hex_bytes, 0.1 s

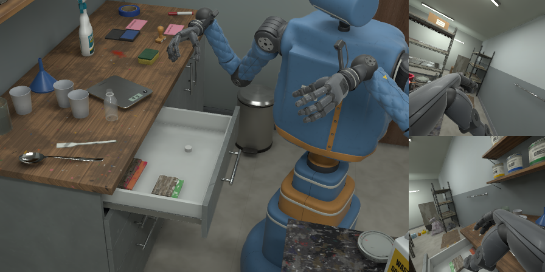R -45 815 1663, 12 58 -81, -90 -27 -33, 62, tips 17 7 124, 27 85 125, 6 86 125, -16 85 121. L 264 679 1140, -90 44 -5, 6 23 97, 96, tips 17 13 122, 29 -106 124, 6 -107 125, -18 -107 121. Camera 1168, 1 57 82, 100 -2 0

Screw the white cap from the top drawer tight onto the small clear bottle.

79B7D48B08C374C71483080082880280881F80080084C8007F882F800800800800800800800000800800800800800800800800800800800800
